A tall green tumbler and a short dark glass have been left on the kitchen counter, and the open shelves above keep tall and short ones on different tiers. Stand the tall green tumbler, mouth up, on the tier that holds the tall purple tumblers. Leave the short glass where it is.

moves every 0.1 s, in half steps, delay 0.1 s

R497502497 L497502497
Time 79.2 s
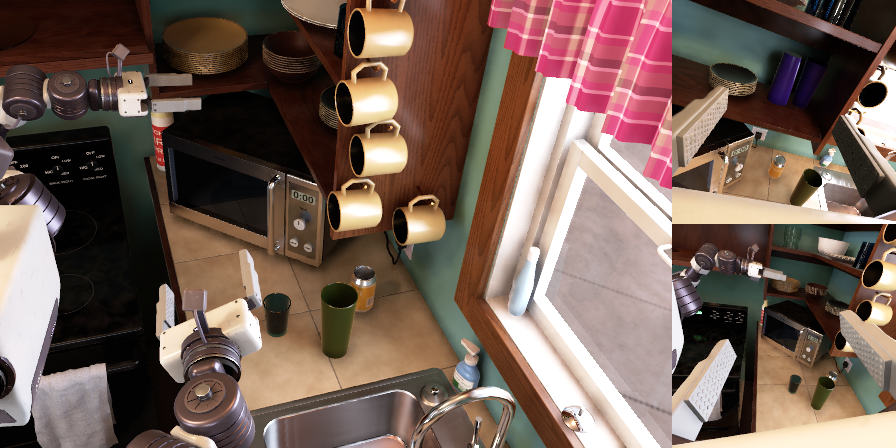C540 R469665417482507598589459519104e452705308 L443681563595507530530493405104e328715545

L503506497500500503500
L511514493499502507500
L529528488496504515500
L548544480493508520500
L569560472492510522500
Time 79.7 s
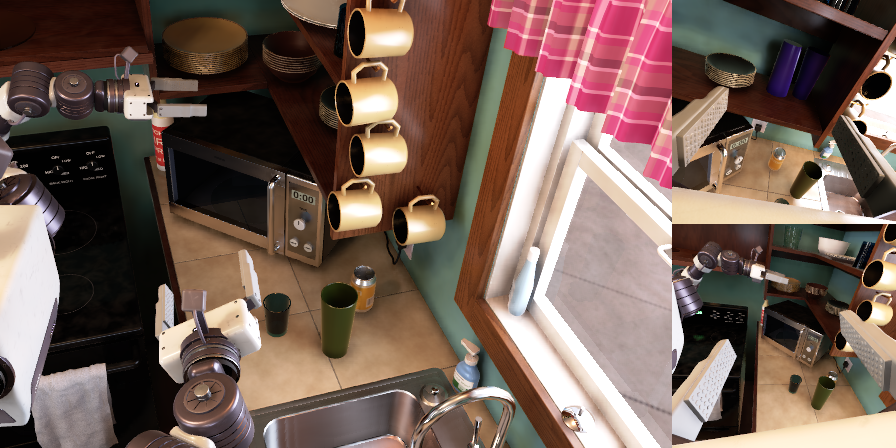C540 R469665417482507598589459519104e452705308 L447685561595515528529493405104e330712548

L584570466492510522500
L588576462492510519500
L587580459494510516500
R496500499 L582584456497508510500
L577586455496506507500
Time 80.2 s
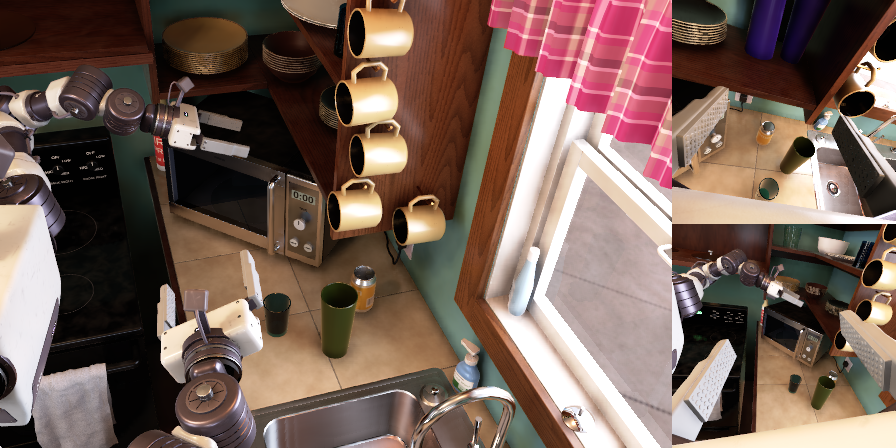C540 R469665417482507598589459519104e452705308 L470703552593533518522491403104e346701559

L569588456498504506500
L561586460
L551582462500502503500
R497502497 L543576465
L534566469
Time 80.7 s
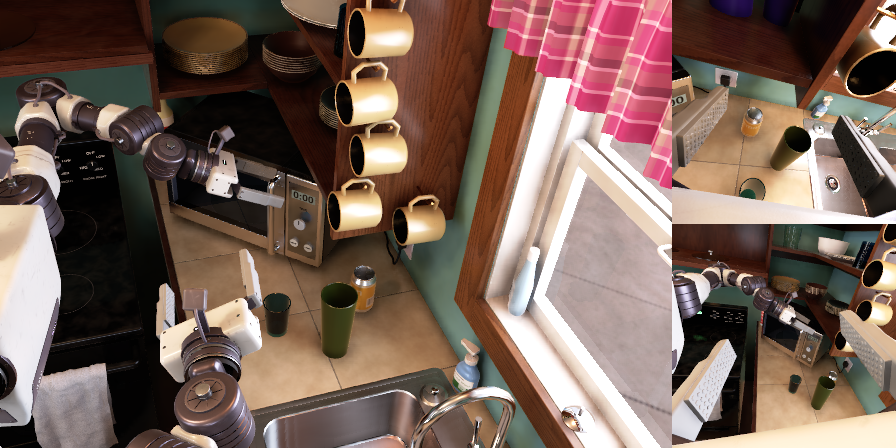C540 R469665417482507598589459519104e452704308 L487725542592537515519491402104e365697566

L529564472502498501500
L524558475
L519556477502498501500
L518554479
L518552479502498501500
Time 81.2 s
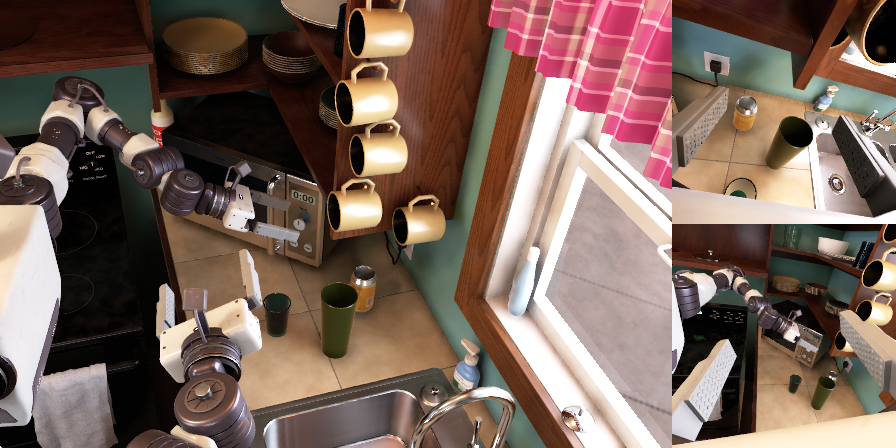C540 R469665417482507598589459519104e452704308 L494741535591538516521492403104e379697568

L515550479
L514550478502498501500
L511552478502498501500e562518495
L511550478502498501500e566518493
L510552479502496501500
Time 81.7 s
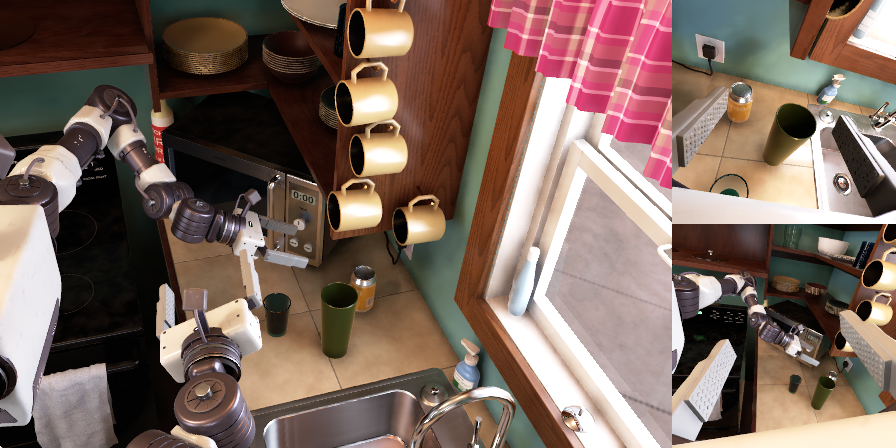C540 R469665417482507598589459519104e452704308 L499754530590540518523493403104e394701567

L510556479502496501500
L509560477504496501500
L508562475504496501500
L510568472503494503500
L510572472503494503500
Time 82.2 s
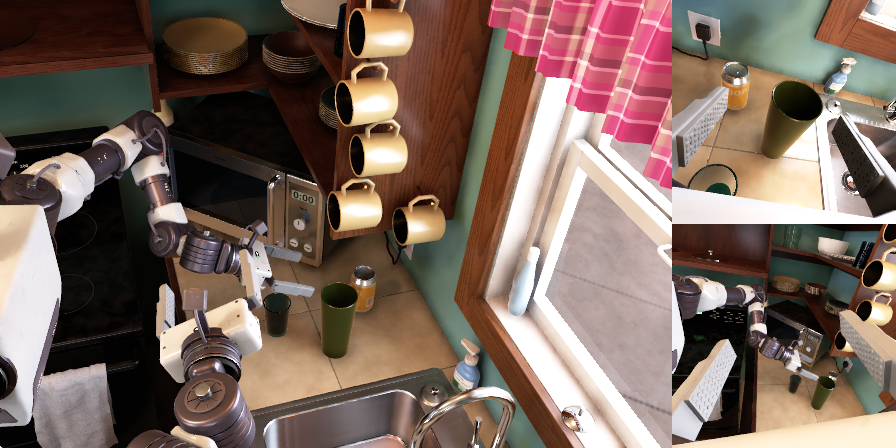C540 R469665417482507598589459519104e452704308 L502769525589541522526496403104e410711562

L507576470503494503500
L505572473504494501500
L502558479504494501500
L500540484
L498522490502498501500
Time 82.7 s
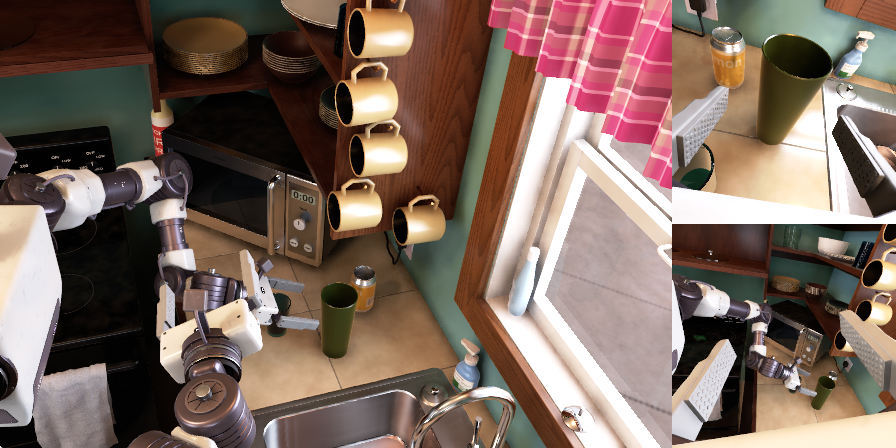C540 R469665417482507598589459519104e452704308 L504786518587542528531500405104e423728551

hold
hold
hold
hold
hold
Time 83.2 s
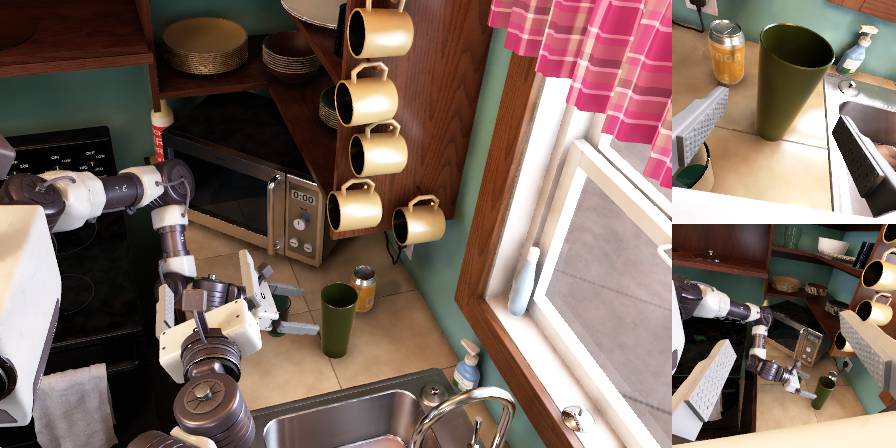C540 R469665417482507598589459519104e451704308 L504788518586542528531500405104e424731549

hold
L496502499
hold
hold
L498502499
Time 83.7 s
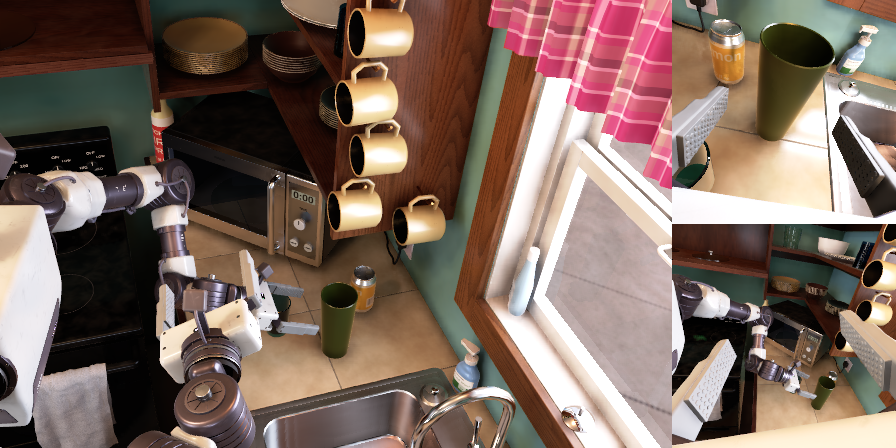C540 R469665417482507598589459519104e452704308 L504788518586542528531500405104e424731549

L506506500
L516512503
L528520508
L538524511
L545528515498498499500
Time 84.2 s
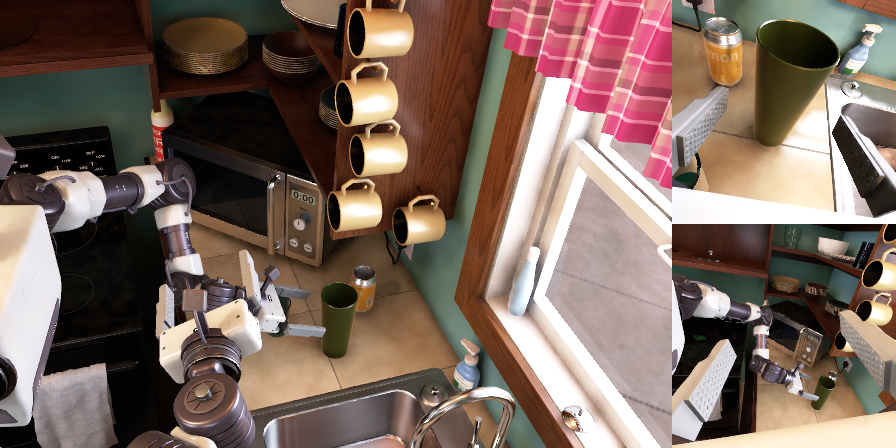C540 R469665417482507598589459519104e452704308 L509791519586542529531500405104e425730549

L550532516
L547532516
L542526515
L532518512
L522512508
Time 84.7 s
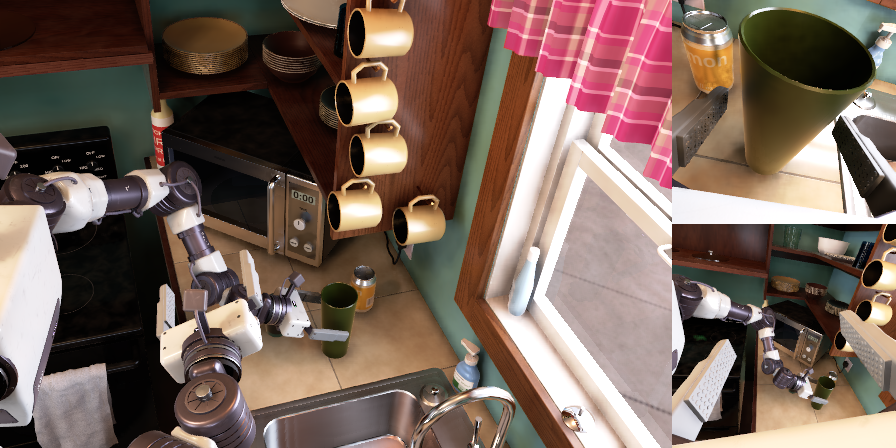C540 R469665417482507598589459519104e452704308 L522798523586542529532500405104e428731547

L510506503
L500504500
hold
hold
hold
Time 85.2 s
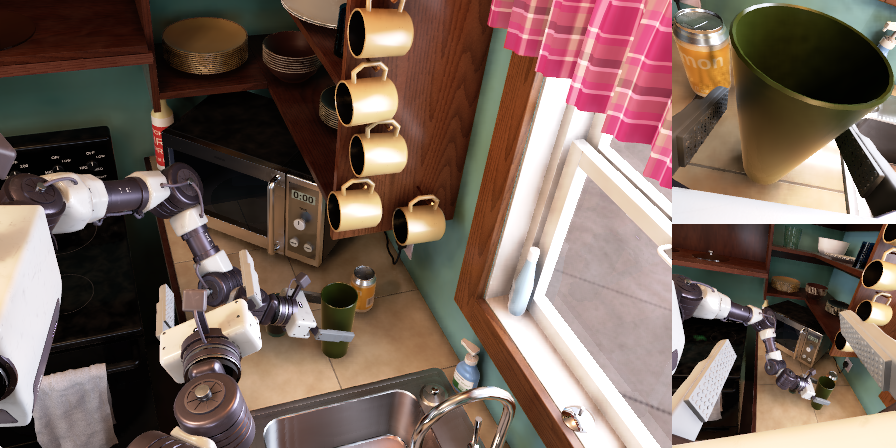C540 R469665417482507598589459519104e451704308 L524799524586542529532500405104e429732546

L497500500500500500460
L497500500500500500460
L497500500500500500460
L498500499500500500465
hold
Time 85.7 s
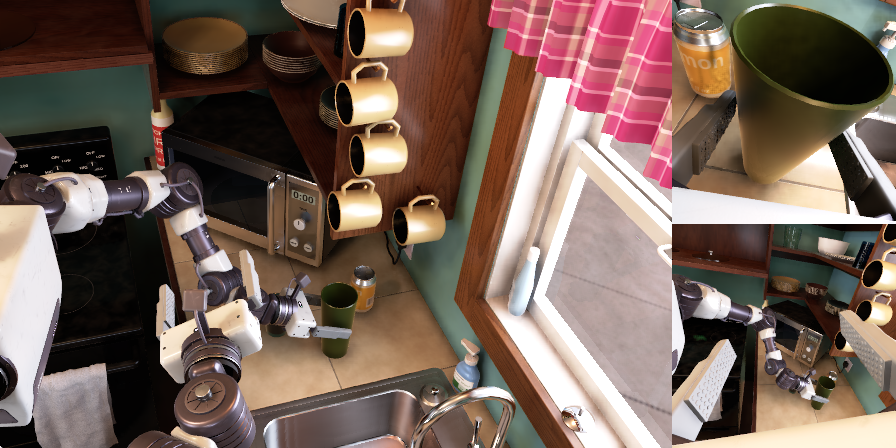C540 R469665417482507598589459519104e451704308 L524799524586542529532500405082e429731546

hold
hold
hold
hold
hold
